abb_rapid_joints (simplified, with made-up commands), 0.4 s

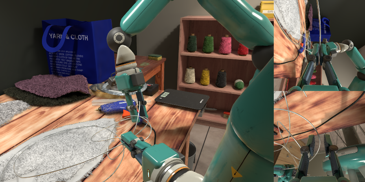R joints 0 38 98 -3 57 53, 468 -153 123, -21 30 -93, -76 -65 -3, 22. L joints 12 52 126 -71 -72 -98, 503 26 160, 50 -87 0, 0 0 100, 1. Torso joints 523. Camera 504 452 446, -5 -93 -37, -100 6 -2
T_ROB_R: MoveAbsJ [0.4,37.7,98.2,-3.0,56.6,52.9], v10, fine, tool0;
T_ROB_R: g_MoveTo 22.2;
T_ROB_L: MoveAbsJ [12.2,51.8,125.7,-71.3,-72.0,-97.8], v10, fine, tool0;
T_ROB_L: g_MoveTo 0.8;
Set_torso [522.9];

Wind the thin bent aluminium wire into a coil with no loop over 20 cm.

T_ROB_R: MoveAbsJ [0.4,37.8,98.6,-3.1,55.9,53.1], v10, fine, tool0;
T_ROB_L: g_MoveTo 0.0;
